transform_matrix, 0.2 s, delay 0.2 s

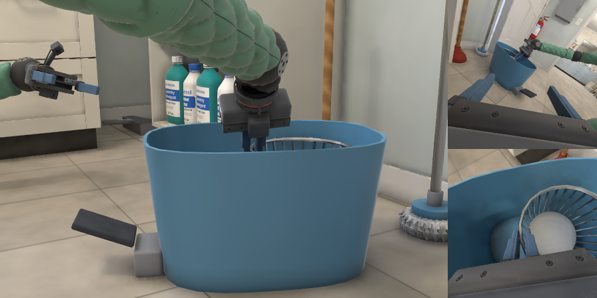R 926 -151 214, 27 51 -81, 93 -37 7, 11. L 720 307 302, 35 -93 -7, -89 -36 29, 110. Camera 469 -897 418, 46 86 -23, 88 -47 -1
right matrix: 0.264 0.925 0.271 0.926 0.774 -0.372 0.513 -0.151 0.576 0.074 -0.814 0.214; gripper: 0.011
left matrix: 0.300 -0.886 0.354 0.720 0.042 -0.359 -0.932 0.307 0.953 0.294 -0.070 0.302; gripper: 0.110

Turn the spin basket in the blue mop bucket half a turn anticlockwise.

right matrix: 0.011 0.996 0.092 0.921 0.820 -0.062 0.569 -0.180 0.572 0.069 -0.817 0.213; gripper: 0.007
left matrix: 0.299 -0.886 0.354 0.720 0.041 -0.359 -0.932 0.307 0.953 0.293 -0.071 0.302
